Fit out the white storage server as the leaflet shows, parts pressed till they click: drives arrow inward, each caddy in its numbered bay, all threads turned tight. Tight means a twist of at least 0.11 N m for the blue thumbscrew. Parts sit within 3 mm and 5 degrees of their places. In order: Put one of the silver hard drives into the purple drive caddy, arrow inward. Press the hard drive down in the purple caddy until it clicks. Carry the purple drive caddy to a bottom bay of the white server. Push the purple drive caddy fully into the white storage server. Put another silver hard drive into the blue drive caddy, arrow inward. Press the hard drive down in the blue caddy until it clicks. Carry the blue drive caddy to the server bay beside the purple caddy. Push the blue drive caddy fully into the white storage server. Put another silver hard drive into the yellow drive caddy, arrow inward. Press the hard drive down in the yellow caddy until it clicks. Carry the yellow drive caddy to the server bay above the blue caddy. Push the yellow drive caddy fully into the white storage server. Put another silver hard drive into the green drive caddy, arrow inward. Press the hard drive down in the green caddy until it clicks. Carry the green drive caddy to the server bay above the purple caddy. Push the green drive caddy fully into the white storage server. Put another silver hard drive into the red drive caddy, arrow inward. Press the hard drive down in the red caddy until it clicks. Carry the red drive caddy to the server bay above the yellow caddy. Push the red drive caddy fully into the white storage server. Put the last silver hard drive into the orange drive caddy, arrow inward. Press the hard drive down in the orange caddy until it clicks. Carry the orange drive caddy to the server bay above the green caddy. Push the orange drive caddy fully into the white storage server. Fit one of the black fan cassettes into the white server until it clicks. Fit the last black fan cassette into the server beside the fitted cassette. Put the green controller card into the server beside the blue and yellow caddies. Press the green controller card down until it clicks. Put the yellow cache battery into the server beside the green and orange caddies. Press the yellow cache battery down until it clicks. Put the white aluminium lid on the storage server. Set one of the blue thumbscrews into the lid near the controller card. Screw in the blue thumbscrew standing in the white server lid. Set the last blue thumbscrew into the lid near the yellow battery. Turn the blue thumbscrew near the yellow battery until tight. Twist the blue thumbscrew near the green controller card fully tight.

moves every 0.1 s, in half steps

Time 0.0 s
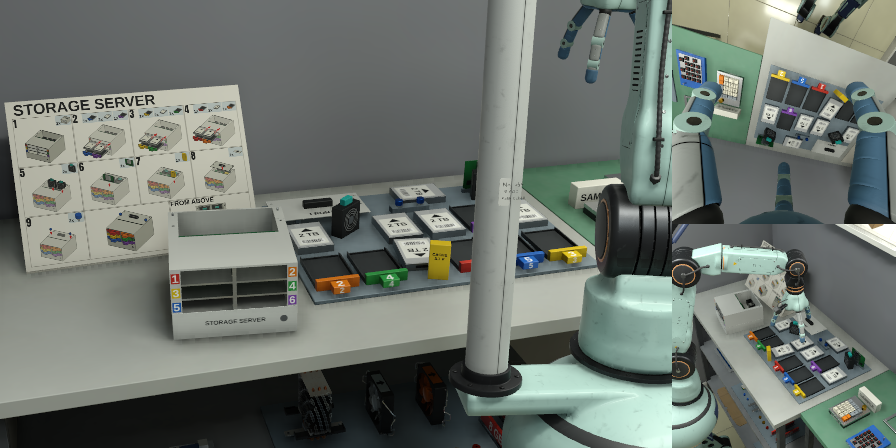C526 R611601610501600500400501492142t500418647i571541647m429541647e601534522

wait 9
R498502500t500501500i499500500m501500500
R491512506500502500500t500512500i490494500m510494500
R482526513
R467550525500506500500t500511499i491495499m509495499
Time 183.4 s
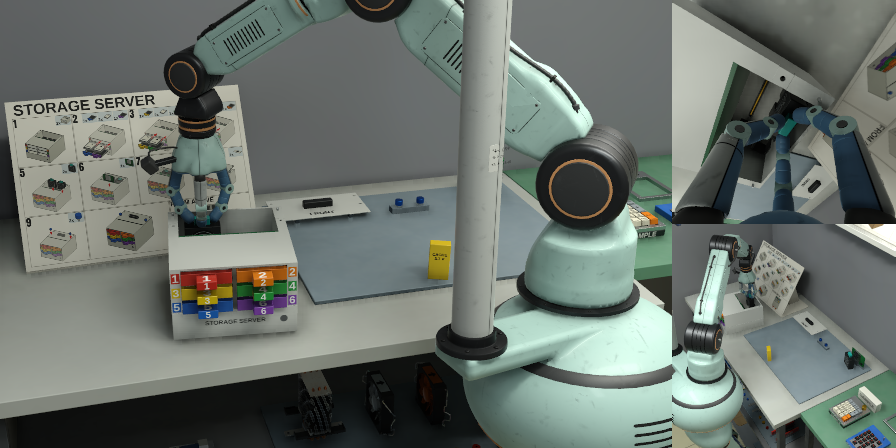C526 R447665589500600502483498598019t500493646i519510646m479510647e518560559

Rt500484500i508505500m493505500
Rt500482500i506505500m492506499
Rt500487500i502502500m496504500
Rt500495500i497499500m501500500
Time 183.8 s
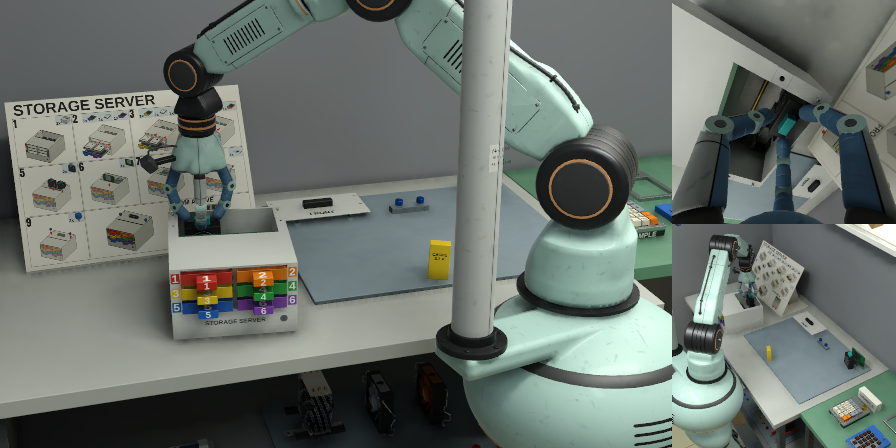C526 R447664589500600502483498598040t500476646i525514646m472515646e518560559

R502494500m504498501
R501484498
R501476498m504498500
R500472500
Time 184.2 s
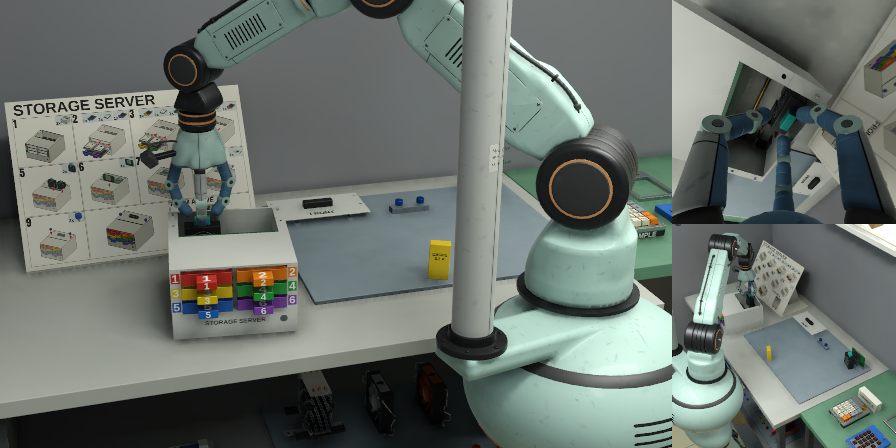C526 R447661589500600502483498598036t500475646i522512646m476513647e519558558

R500478500
Rm501500500
hold
R500500500
hold
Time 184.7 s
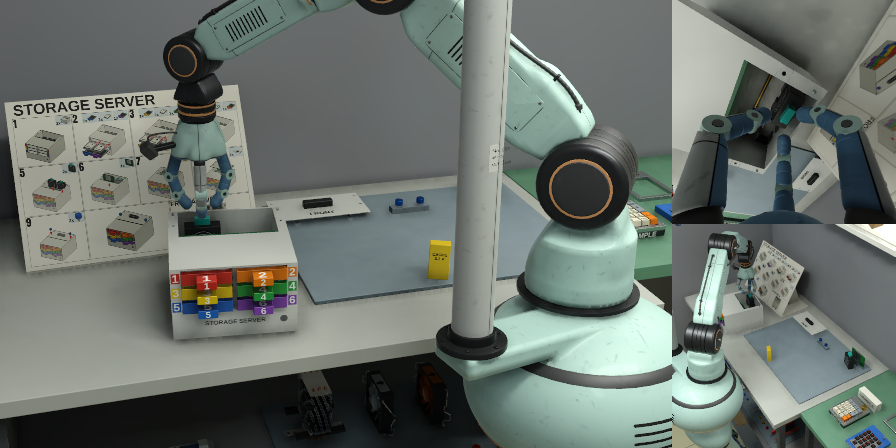C526 R447659589500600502483498598034t500475646i522512646m478513647e520557558

R507498504t500499501i501501501m499501500
R520498514
R543496531500502500500i501501500
R570494549500504500500
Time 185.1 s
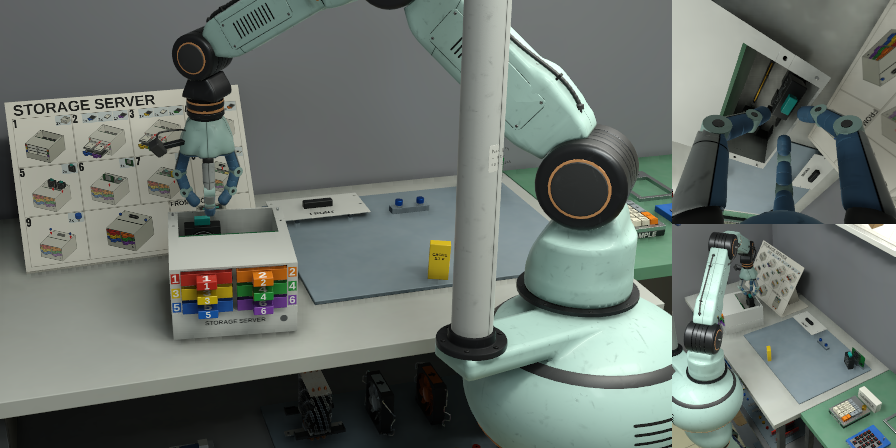C526 R452658592500600503483497599037t500474647i523513647m477513647e523555559

R587496561
R596498565498504500500
R596500565
R597500567500504498500
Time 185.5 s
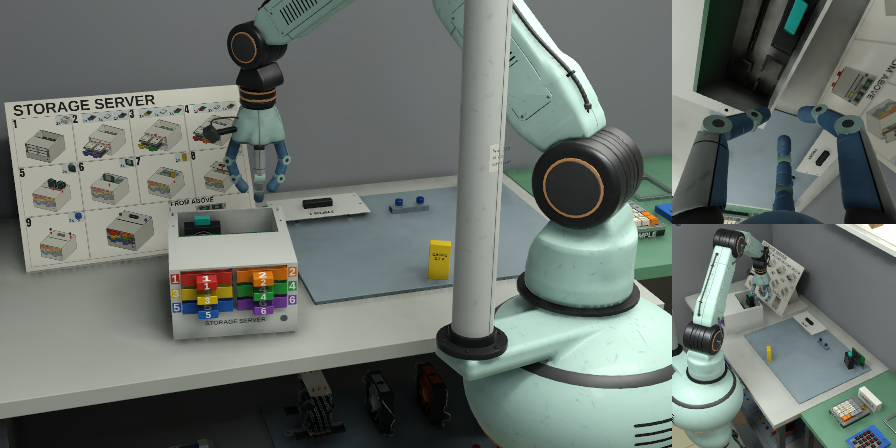C526 R472657606499600501486498599037t500474647i523513646m477513647e535548564

R597504569501506498500
R599508568
R597512567500504500500
R597512567500504500500
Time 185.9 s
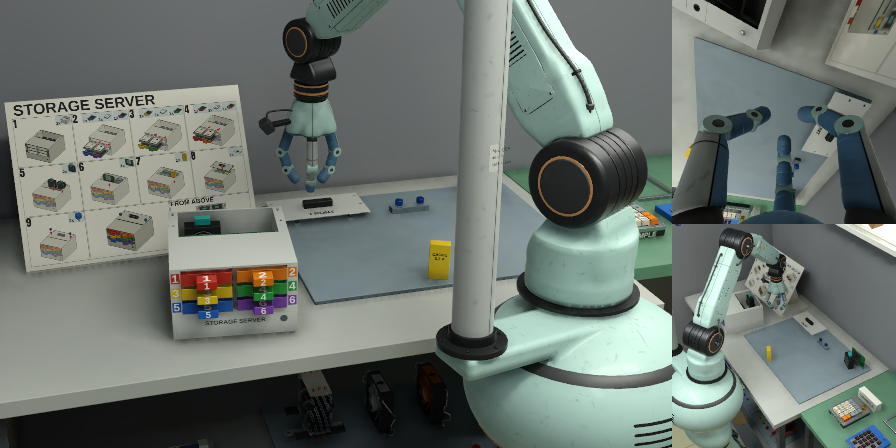C526 R494659621499600501489498599037t500474647i523513646m477514647e545545570

R597512567500504498500
R599512568500504498500
R597512569500506498500
R597512569
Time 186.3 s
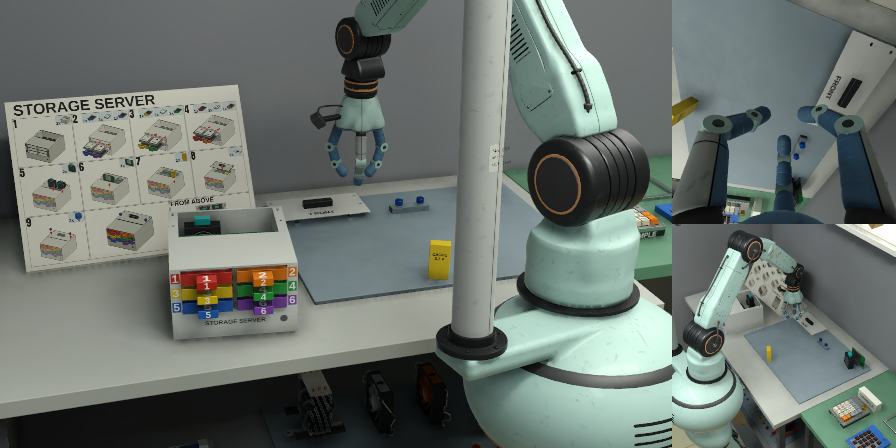C526 R515662636500600501493499600037t500474647i523513646m477514647e553545578

R597512567502504500500
R599512568502504500500
R595512567500504500500
R597512569500504498500
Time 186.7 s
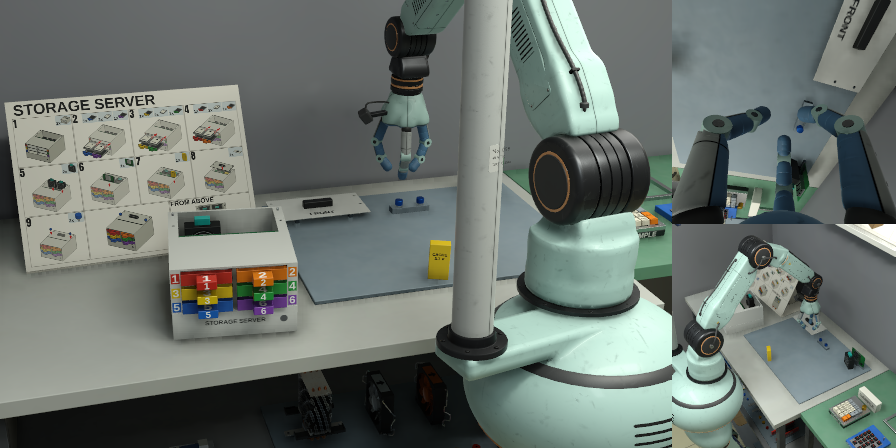C526 R537664651499600500496500600037t500474647i523513646m477514647e562548586

R597510569500504498500
R599512568500504500500
R599512568502506500500
R595512567
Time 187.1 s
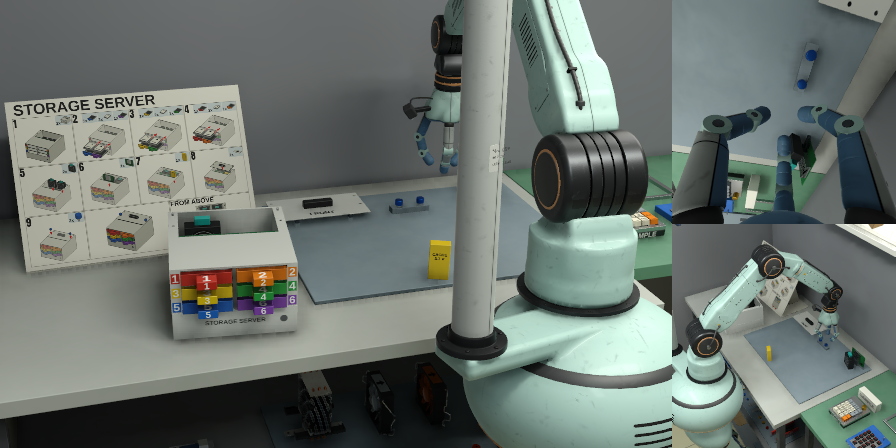C526 R559667666499600500499500600037t500474647i523513646m477514647e572554595

R592512566500504498500
R590512565500504498500
R577512553502504500500
R554510536
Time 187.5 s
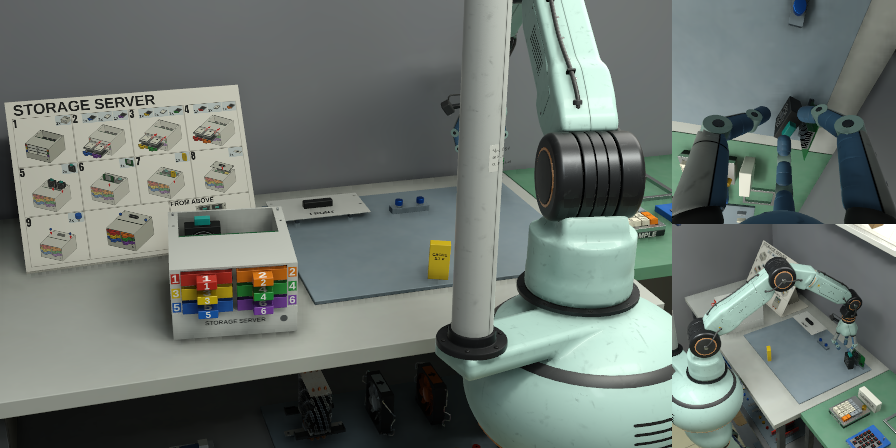C526 R576669678500600499502501600037t500474647i523513646m477514647e581563603

R529504520
hold
R500500502
hold
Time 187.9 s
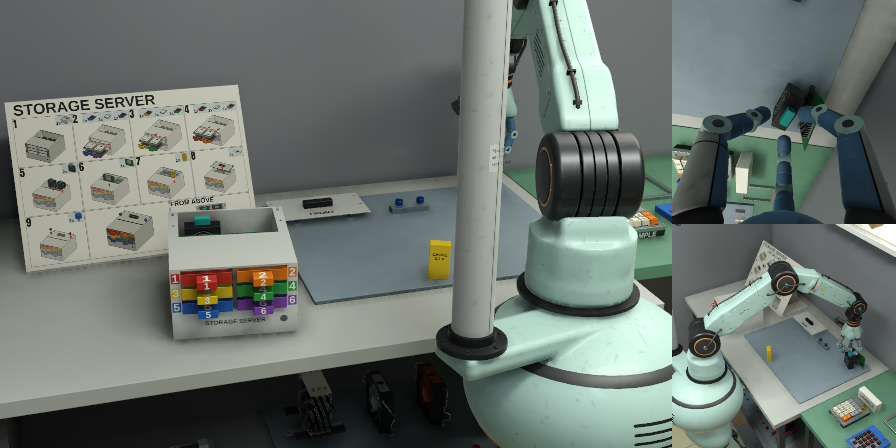C526 R582670682500600500503500600037t500474647i523513646m477514647e582565605

hold
hold
R502508500500498500500
R502518501500494500500
R502522501
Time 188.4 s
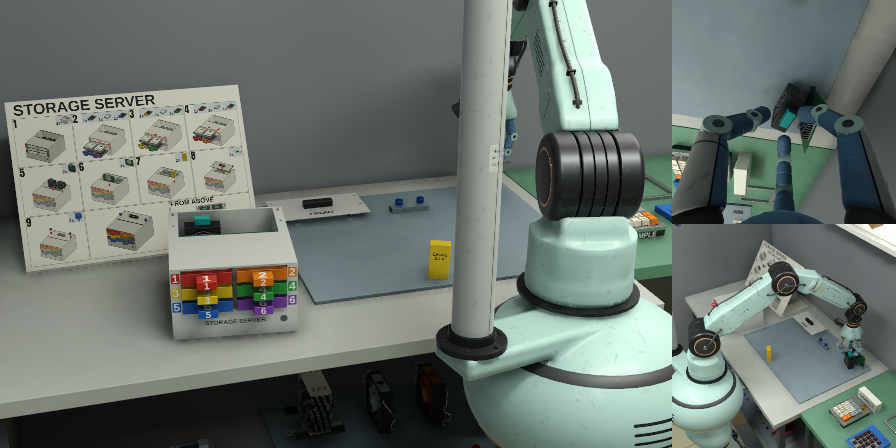C526 R582672682500600500500500600037t500474647i523513646m477514647e583566605

R500520502
R500518500
R500514500
R500508500
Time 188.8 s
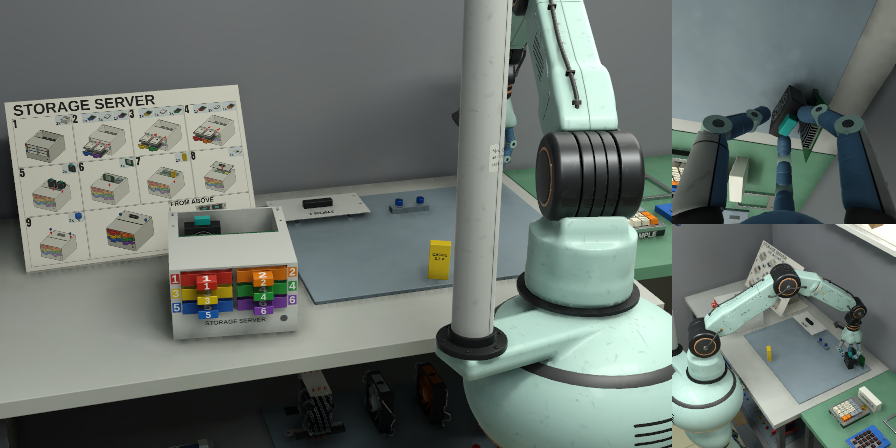C526 R582676682500600500500500600037t500474647i523513646m477513647e583568606

hold
hold
Rt500506499i496498500m504498500
hold
Rt500506500i496498500
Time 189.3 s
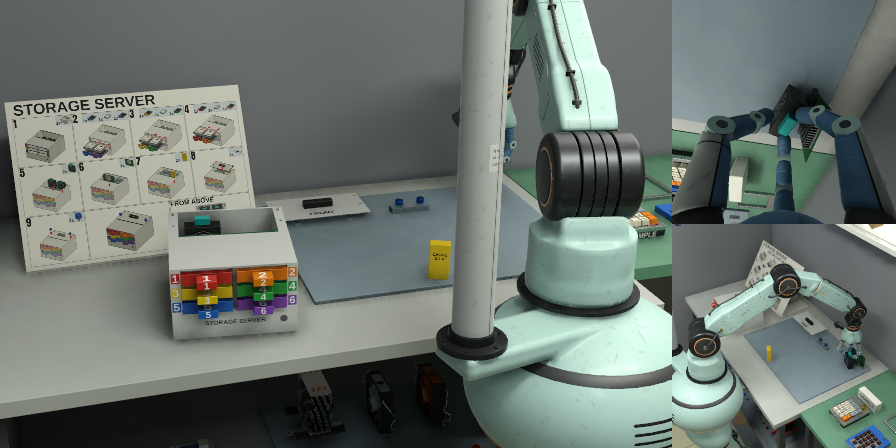C526 R582676682500600501500499600030t500479646i520512646m479512646e583568606

Rt500504500i496498500m504498500
Rt500504500i496498500m501499500
Rt500505500i501500500m500501500
Rt500505500i501500500m500501500
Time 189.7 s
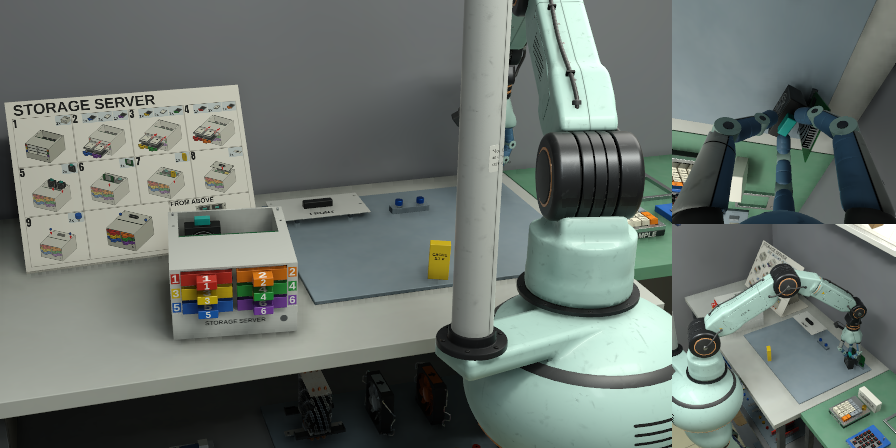C526 R582676682500600501500499600025t500484646i520511647m480511647e583568606

Rt500504500
Rt500505500
Rt500505500
Rt500505500
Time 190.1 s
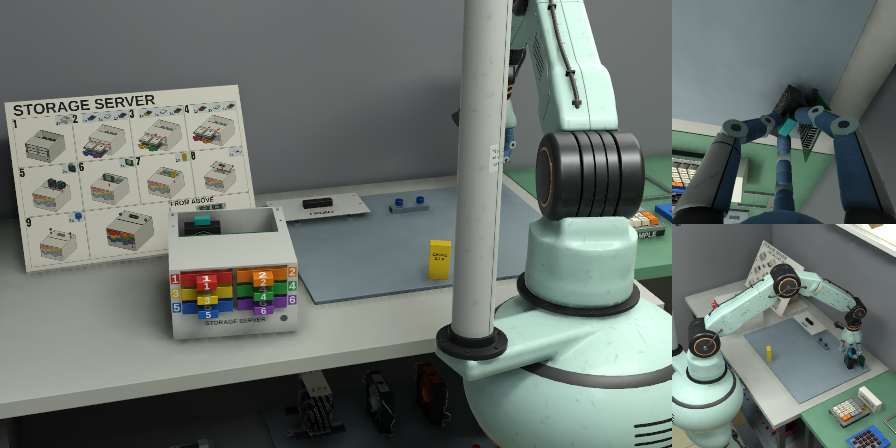C526 R582676682500600501500499600021t500490647i520512647m480512646e583568606

Rt500505500
Rt500505500
Rt500502499i496498499m503498499
Rt500506496i490494496m510494496
Rt500510493i484490492m516490492
Rt500511493i483490492m516490492
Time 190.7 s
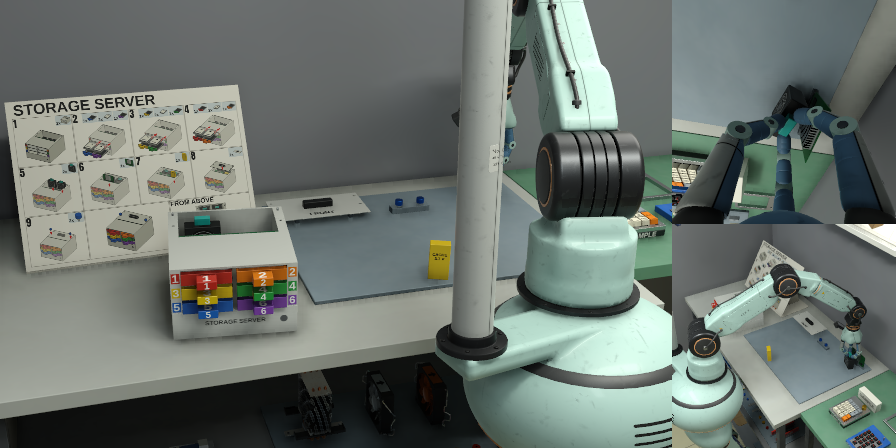C526 R582676682500600500500500600017t500493646i518510646m481510646e583568606

Ri484491492m516492492
Ri484492492
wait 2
R497490497
R487480491
R464474472500498500500
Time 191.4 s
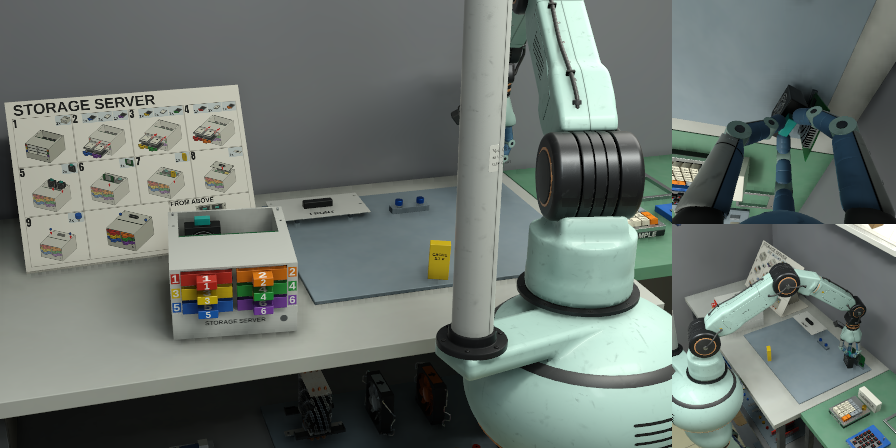C526 R582675681500600500500500600016t500494645i518510646m481510646e582567605

R441474453
R421472439500496498500
R409470430
R406470426498496500500
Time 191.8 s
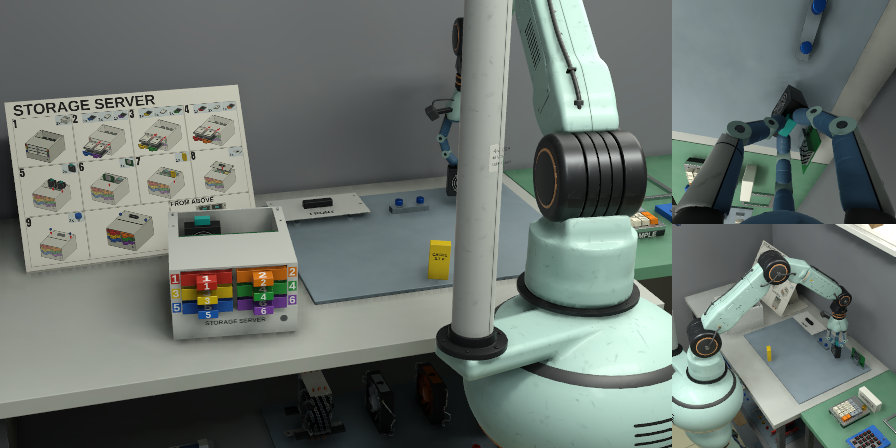C526 R565668669501600501497499600016t500494645i518510646m481510646e574556597

R405470424499496502500
R408472426498496500500
R406470428498496500500
R406470428498496500500
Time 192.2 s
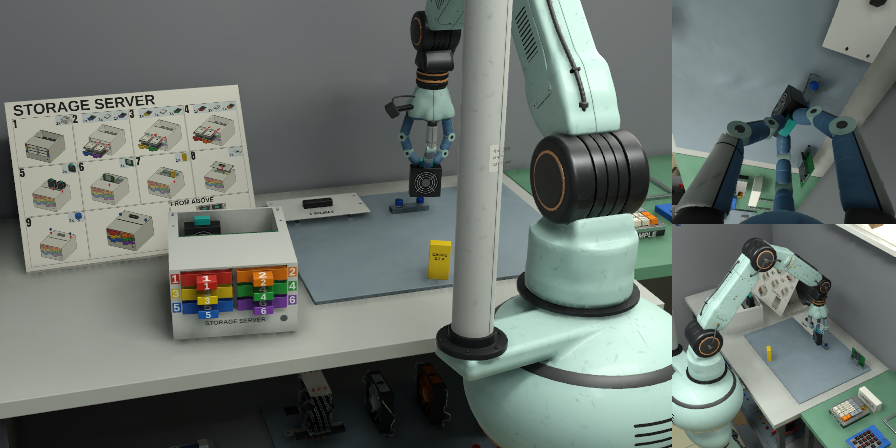C526 R547663654501600500495500600016t500494645i518510646m481510646e565547585

R406470426500494500500
R405470424
R406470426499496502500
R406472428499496502500
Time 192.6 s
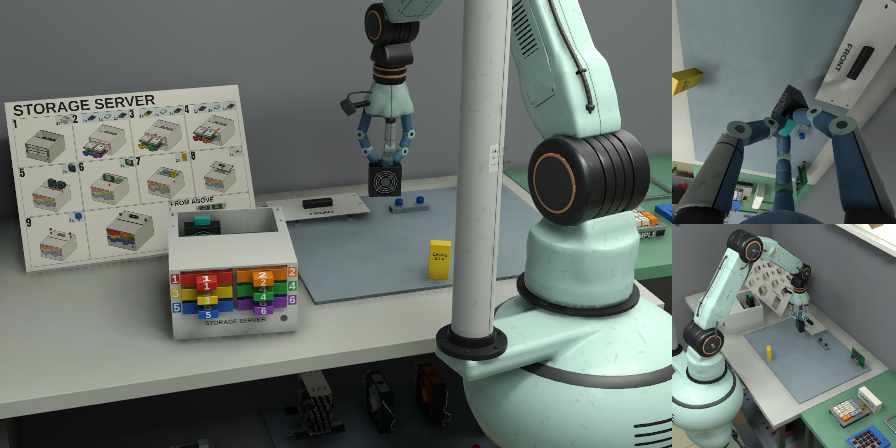C526 R523655636501600501491499600016t500494645i518510646m481510646e559541574

R406470426498496500500
R408470428498496500500
R407470430498496500500
R406472428498496500500
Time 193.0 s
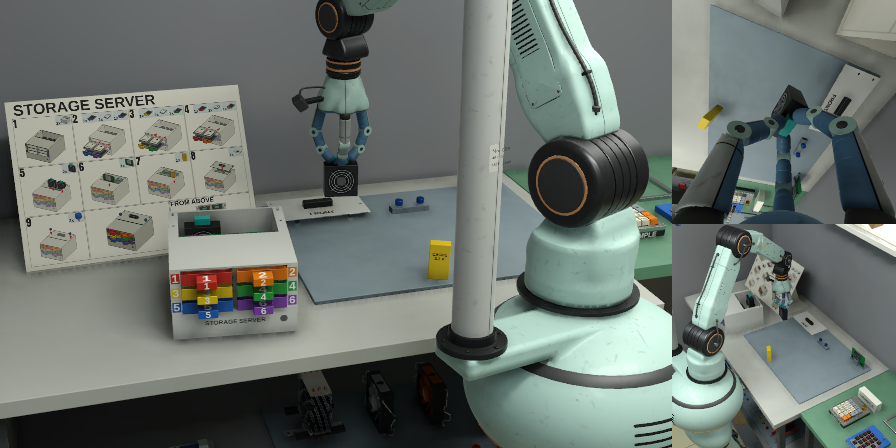C526 R502648620501600501488499599016t500494645i518510646m481510646e552538566

R406472428500494500500
R406474426
R405480424499496502500
R409492430499496502500i483493492m516493492
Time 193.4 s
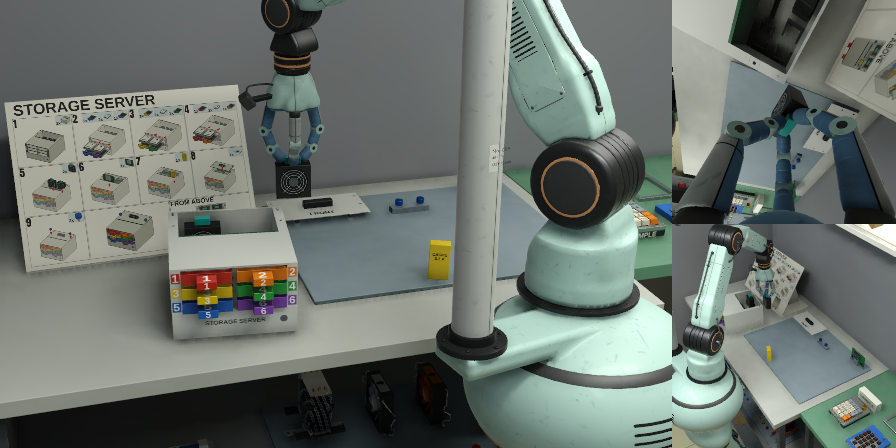C526 R481643604501600501484499599016t500494645i518510646m481510646e545539559

R414502435498496500500
R437506452498496500500
R462508470
R482504486
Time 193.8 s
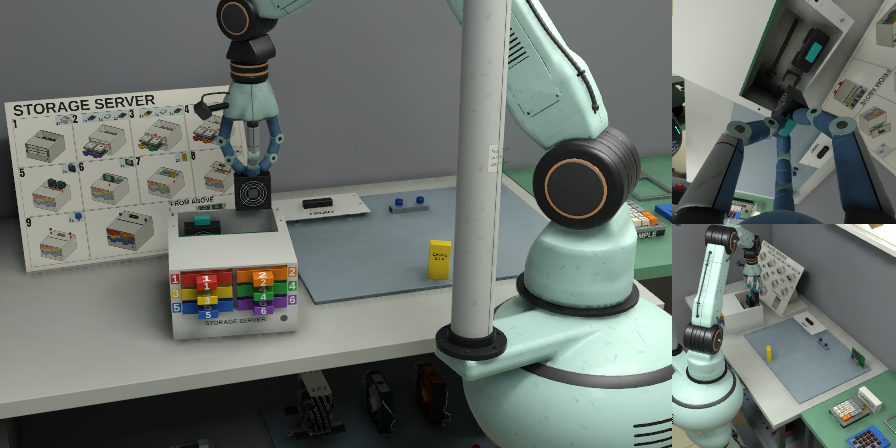C526 R467644593501600500482500598016t500494645i518510646m481510646e537543557

R495500497
R500500500
hold
hold
hold
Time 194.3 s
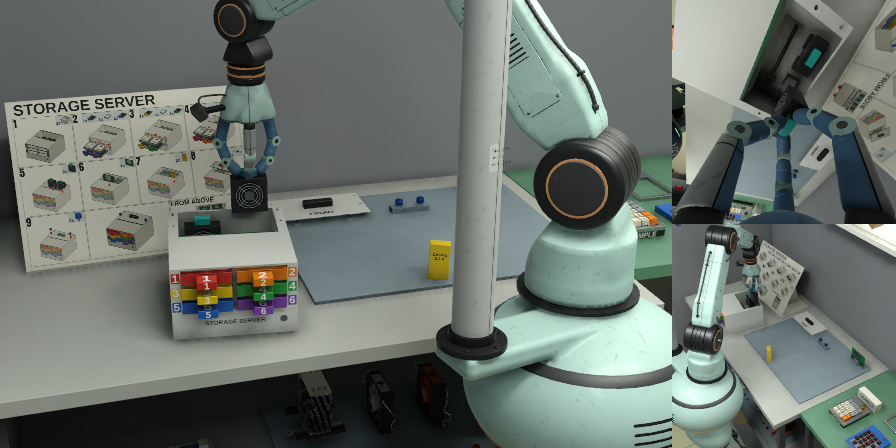C526 R466644593500600500482500598016t500494645i518510646m481510646e536543557

R500510502502500501500t500509495m517494492
R501526504505498503500
R500544502
R500554502
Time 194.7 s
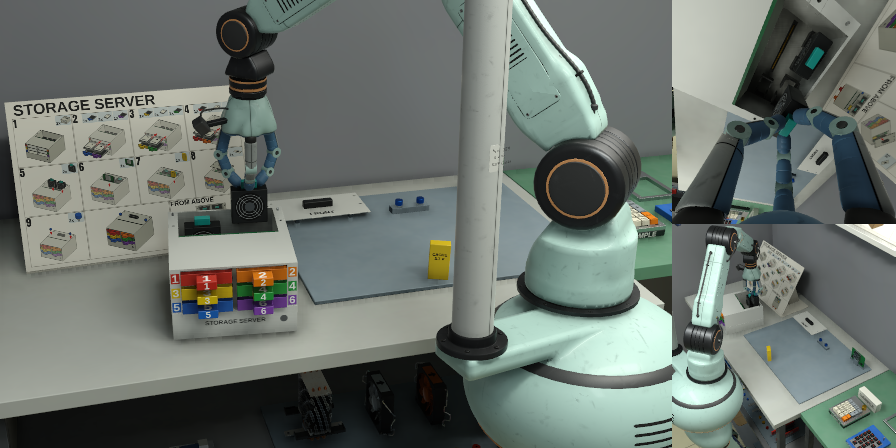C526 R466650593499600502481498598016t500494645i518510646m482511646e535544557

R500552502
R500540500
R500520500
hold
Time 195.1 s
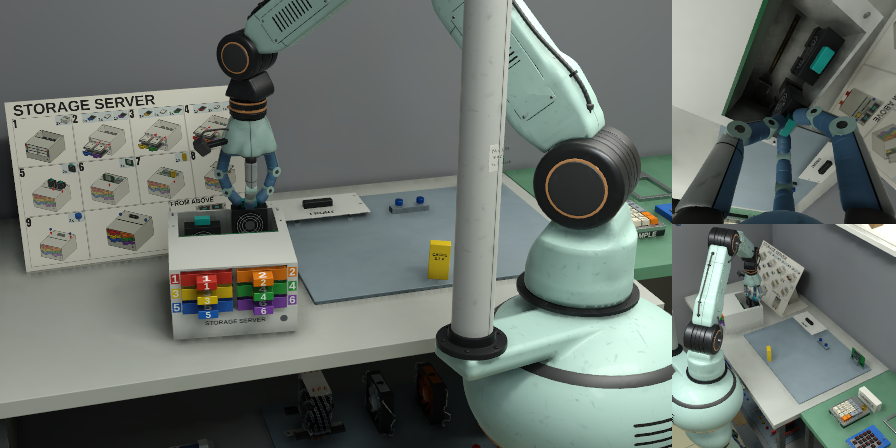C526 R467658593499600502481498598016t500494645i518510646m482511646e532547559

R500500500
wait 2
R501502498500502500500
R501504498
R501508498
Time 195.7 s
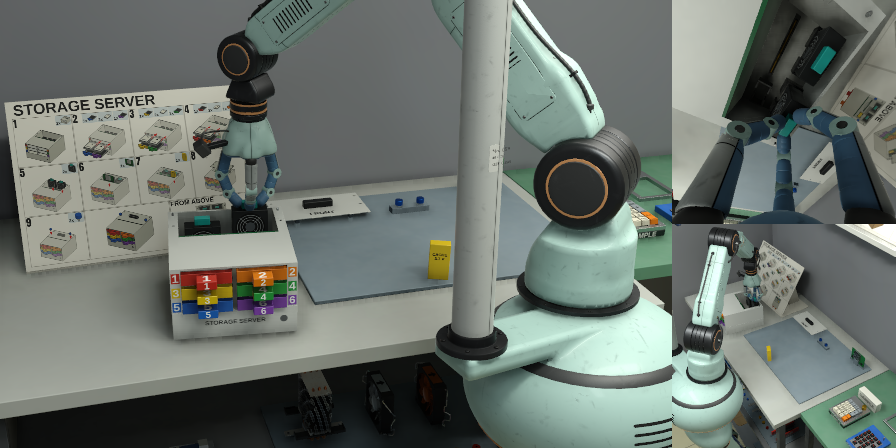C526 R467659593499600502482498598016t500494645i518510646m482511646e532547559

R500512500
R500508500
hold
hold
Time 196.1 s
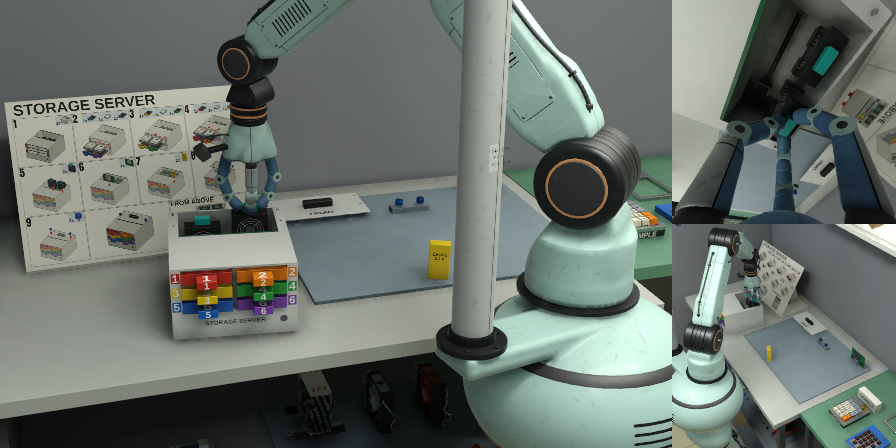C526 R467660593499600502482498598016t500494645i518510646m482511646e531547559

R500512500
R500524500
R500526500i483494491
R500522500
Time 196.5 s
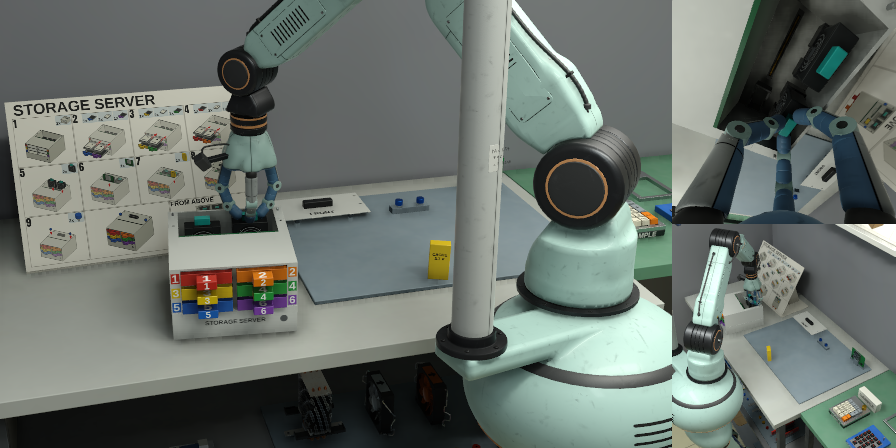C526 R467664593499600502482498598016t500494645i518510646m482511646e530549560

R500520500
R500524502
R500532502t500510495i485491493m515491493
R500536502
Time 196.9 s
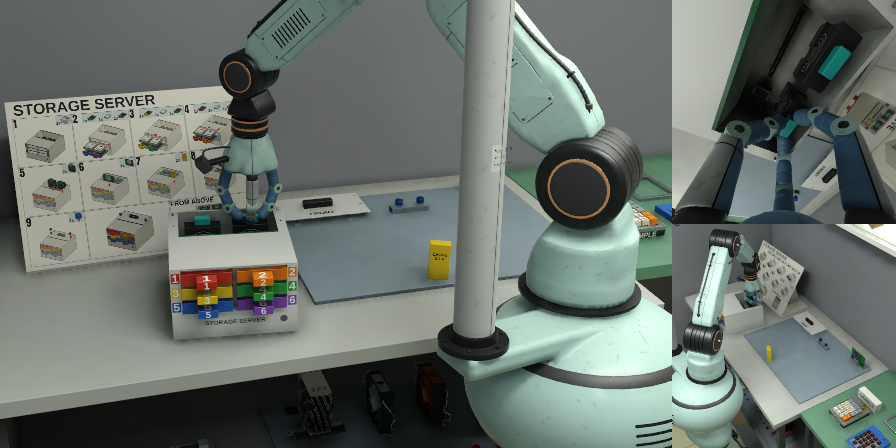C526 R467666593498600503482497598016t500495645i518511645m481511645e529550560

R499536502
hold
R499528502
R499520502
R499510502
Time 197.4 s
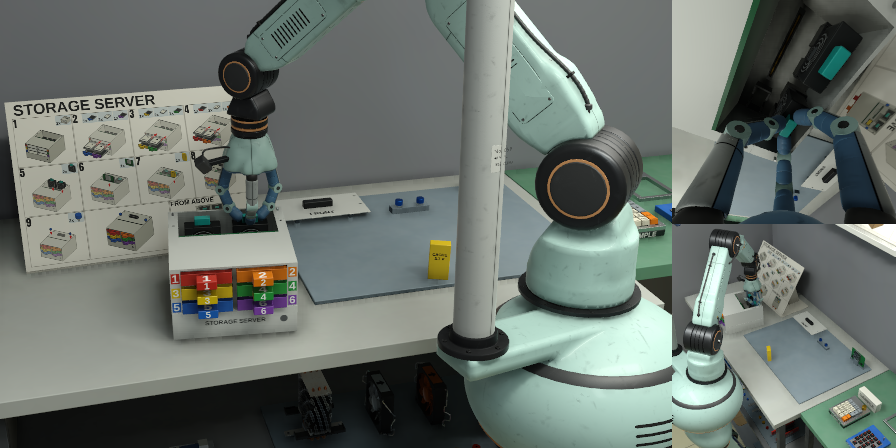C526 R467666593499600502482498598016t500494645i518511645m481511645e529550560

R500500502
R500496502
R500494500
hold
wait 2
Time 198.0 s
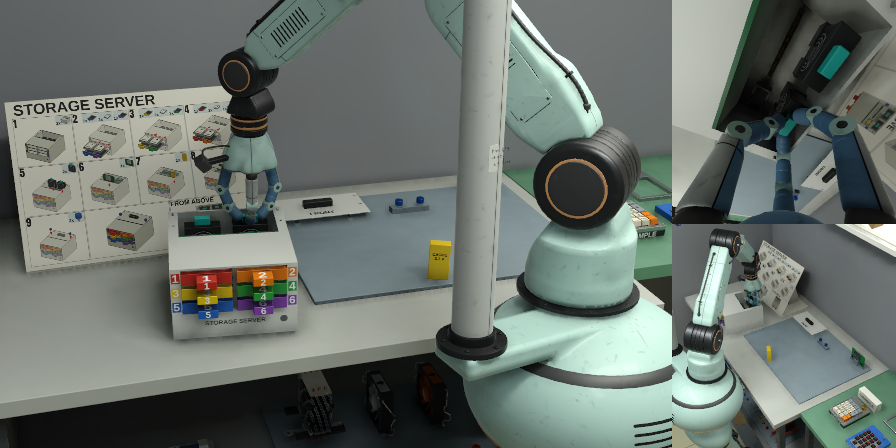C526 R467665593499600502482498598016t500494646i518510646m481510646e530549560

R500496500t500506497i492496497m508496497
Rt500501500i499500500m501500500
Rt500498500i502501500m498501500
Rt500496500i503502500m497502500
Rt500484499i508505499m492505499
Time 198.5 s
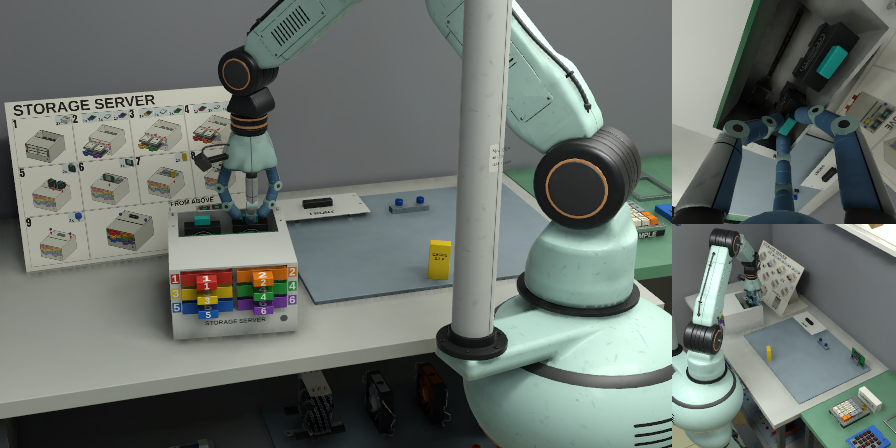C526 R467665593499600502482498598023t500490646i521511646m478512646e530549560

Rt500482500i508505500m492506500
Rt500487500i503502500m496503500
Ri499500501m500501501
R500496500i497499501
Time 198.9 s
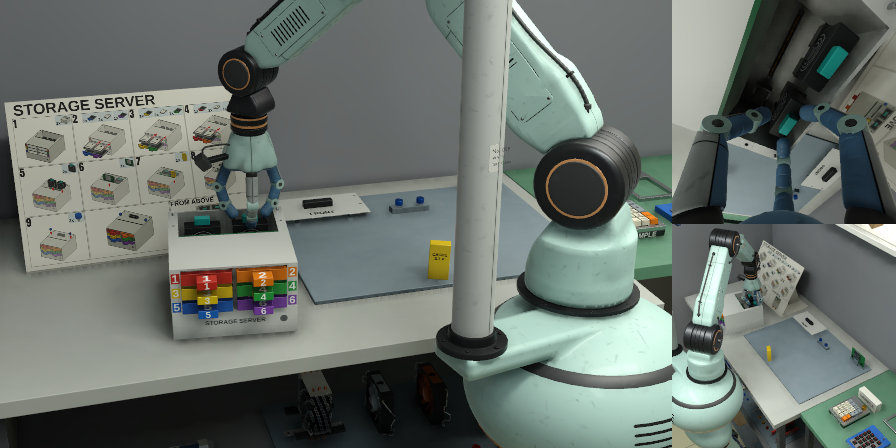C526 R467664593499600502482498598040t500475646i525514647m474515646e530549560

R500486500i498499500
R501476498i497499499
R501472498i498499500m503498500
R500478498m504498500
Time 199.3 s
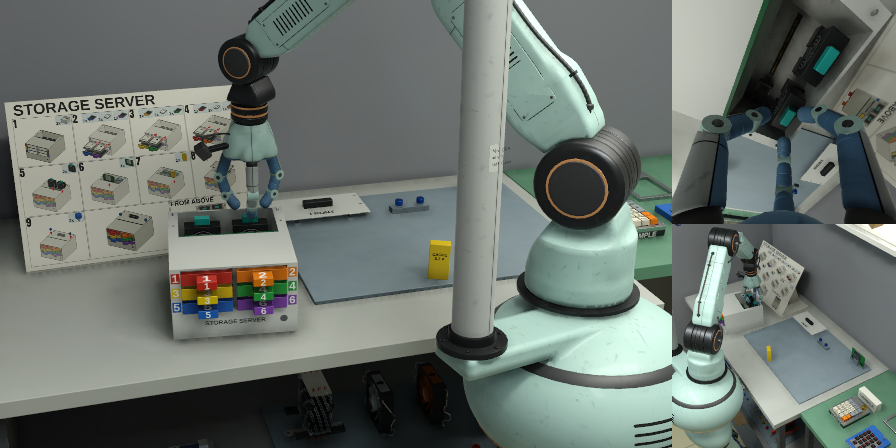C526 R467659593499600502482498598037t500474646i523513647m476514647e532547559

R500490500m503498500
hold
hold
hold
R511498510t500504501i495497500m505497500
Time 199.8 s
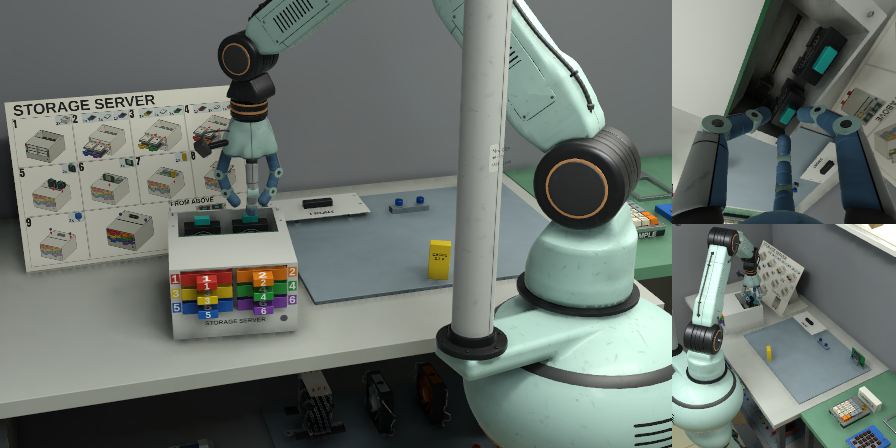C526 R467659593499600502482498598035t500474646i522513647m478513647e532547559

R526496522
R552494543t500505500i495497500m505497500
R572496561498498500500t500506500i496497500m504497500
R584502572t500505498i495497498m505497498
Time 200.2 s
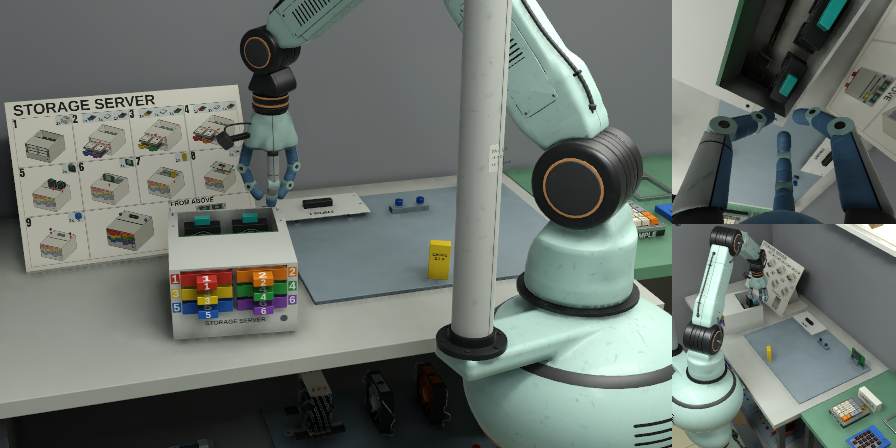C526 R477658601499600502481498598023t500480647i517510647m483510647e538544562

R589508577500498498500t500503500i498499500m502499500
R588510575i499500500
R588510575502498500500
R589510577502498500500
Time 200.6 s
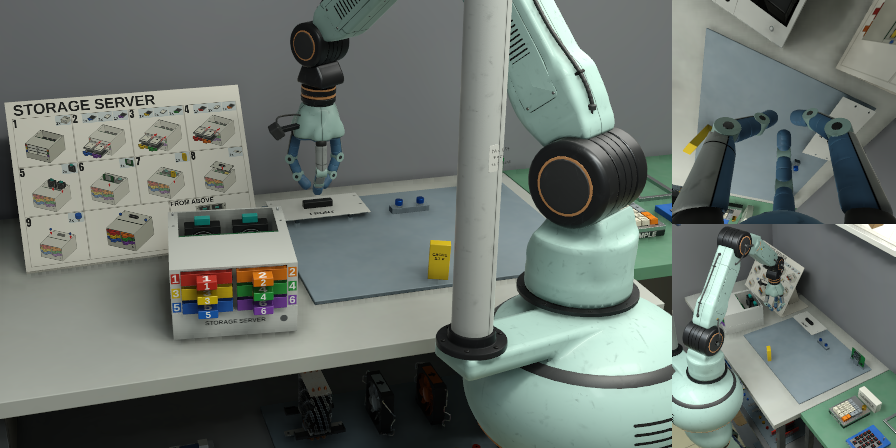C526 R496660618499600501480499598018t500483647i515509647m485509647e547543569

R589512577500498498500
R589512577500498498500
R589510577
R588510575502498500500
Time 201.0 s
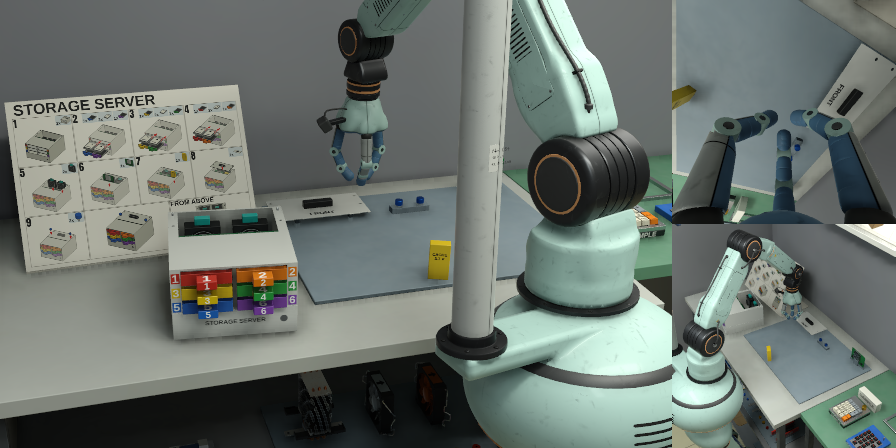C526 R516662635499600501479499598018t500483647i515509647m485509647e554544577

R588510575500496500500
R589510577
R589512579501498498500
R586512576501498498500
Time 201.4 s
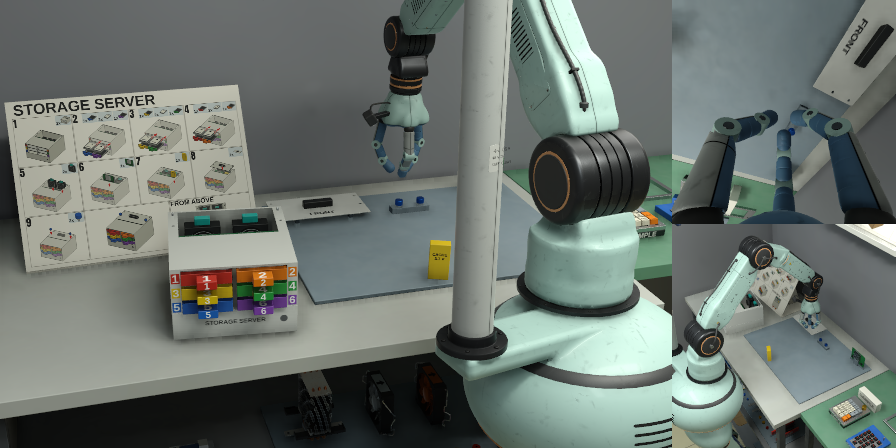C526 R534664649499600500477500597018t500483647i515509647m485509647e562548586

R588510573
R591510577502498500500
R587510578
R589510577500498500500
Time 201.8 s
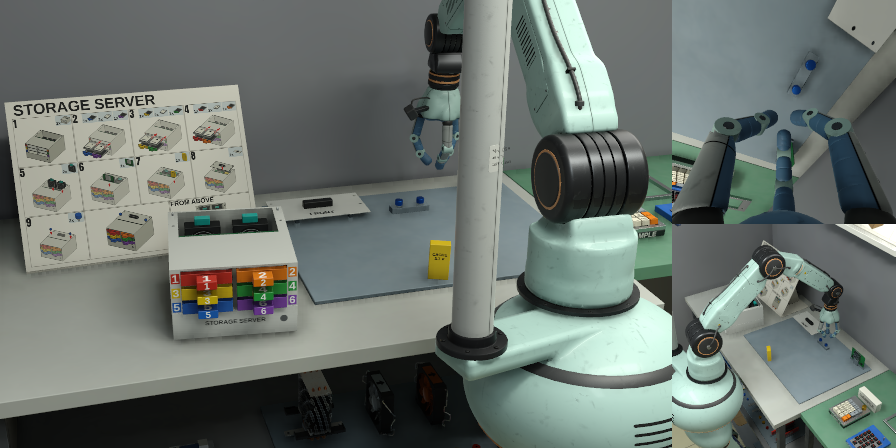C526 R556667668499600500475499597018t500483647i515509647m485509647e570556596

R588510575500496498500
R588510575
R586510576502498500500
R582512573502498500500
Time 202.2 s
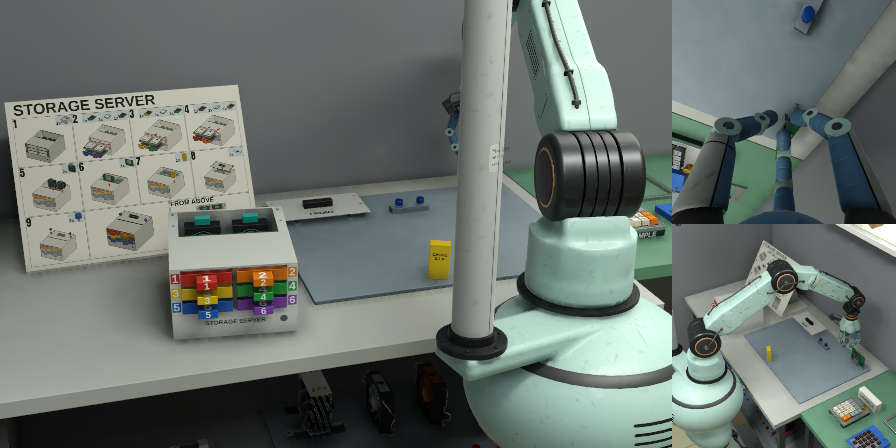C526 R575669685500600500473500596018t500483647i515509647m485509647e580568606

R576514566
R557512550
R534508531502498500500
R516504515
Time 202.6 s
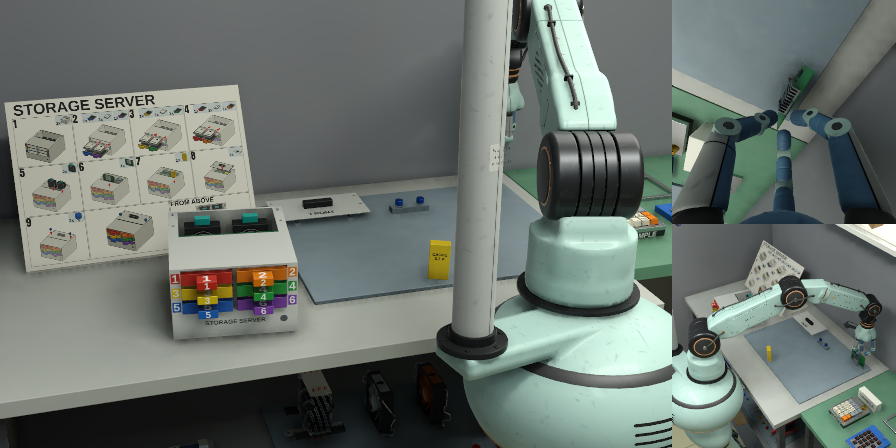C526 R588671696500600500472500596018t500483647i515509647m485509647e586581613

R503500503
hold
R500500500
hold
hold
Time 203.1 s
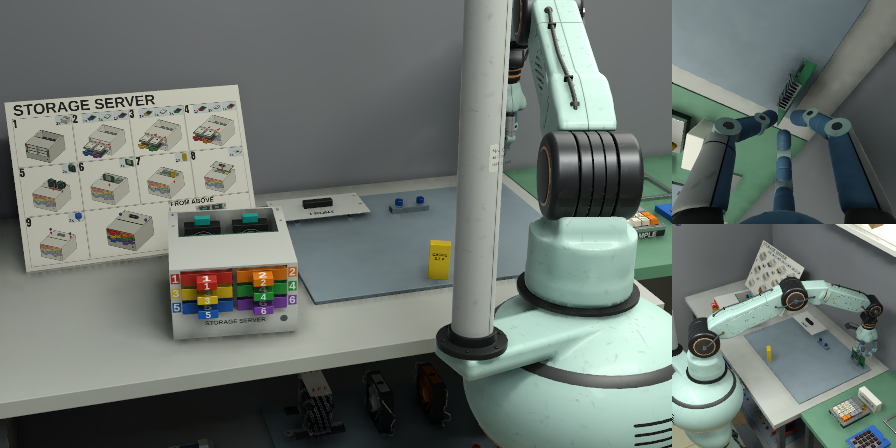C526 R589671696500600500472500596018t500483647i515509647m485509647e586581613

R498508500500498500500
R498518500500496500500
R498522500
R500520500
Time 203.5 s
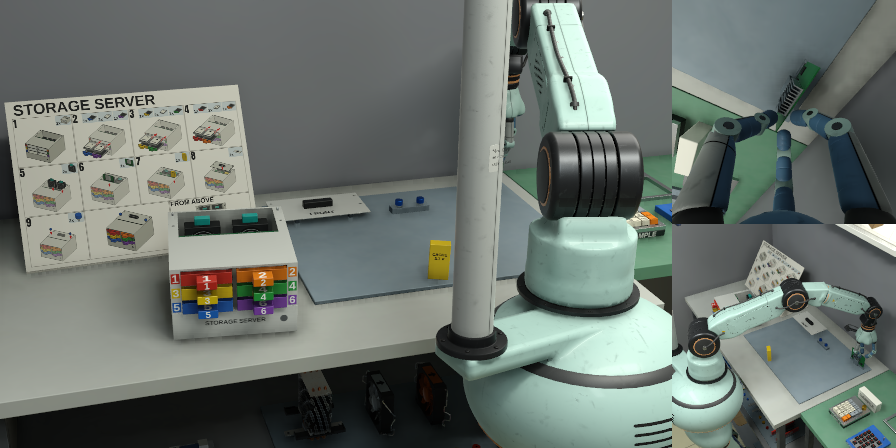C526 R588674696500600500470500595018t500483647i515509647m485509647e586583614

R500516500
R500514500
hold
hold
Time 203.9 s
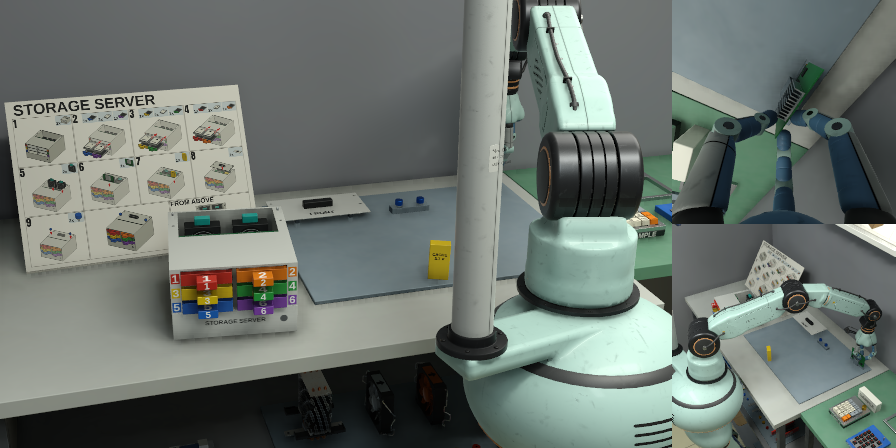C526 R588677696500600500470500595018t500483647i515509647m485509647e586584614

R500500500
hold
Rt500505500i496497500m505497500
hold
Rt500505500i495497500m505497500
Rt500505500i495497500m505497500
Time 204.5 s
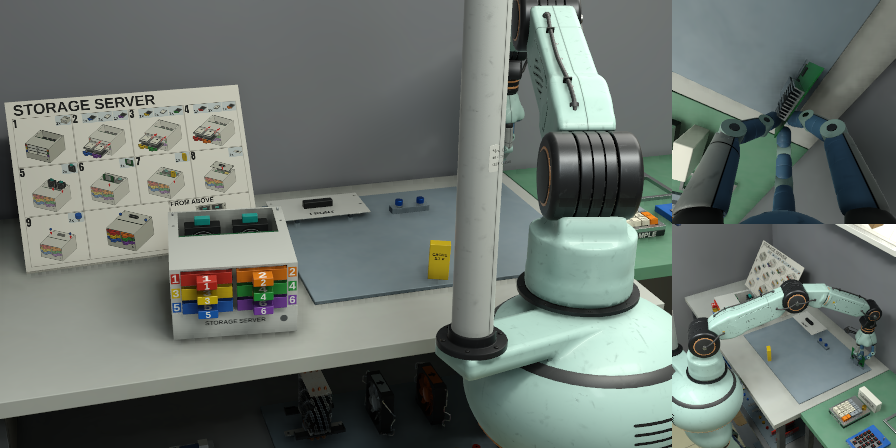C526 R588677696500600500470500595008t500488647i511506647m490506647e586584614

Rt500505500i495497500m505497500
Rt500506500i495497500m505497500
Rt500508496i490494494m510494494
Rt500522484i473484476m527483476
